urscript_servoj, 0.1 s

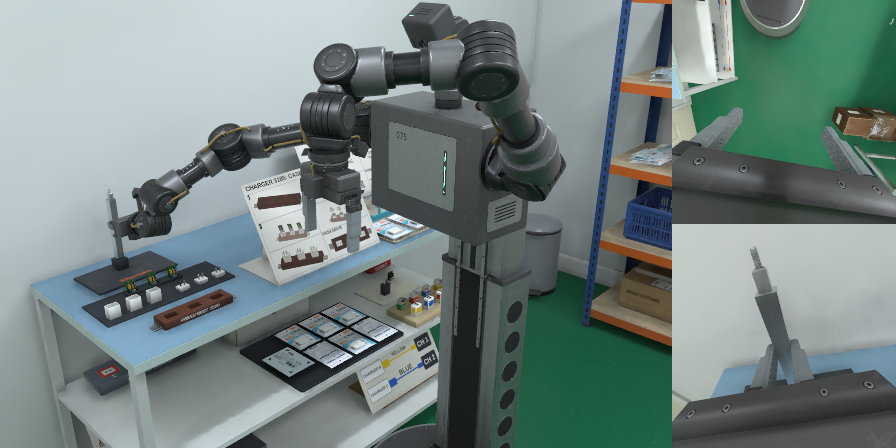R joints 77 51 -111 50 -49 -62 -11, 578 -788 955, 16 -95 -25, -99 -17 0, 19. L joints 137 17 -126 88 -74 45 153, 546 203 1231, 0 0 -100, 0 100 0, 110. Torso joints 774. Base. Camera 1219 1097 1703, -56 -74 -38, -79 61 -2
servoj([1.3434, 0.8817, -1.9442, 0.8749, -0.8619, -1.0840, -0.1887]) # right
rq_move(211) # right
servoj([2.3952, 0.2930, -2.1975, 1.5297, -1.2857, 0.7922, 2.6682]) # left
rq_move(0) # left
set_torso([0.774])
set_base([0.000, 0.000, 0.0000])

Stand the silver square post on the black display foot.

servoj([1.3292, 0.8731, -1.9482, 0.8587, -0.8418, -1.0804, -0.1869]) # right
rq_move(255) # right
set_base([0.000, 0.000, -0.0001])
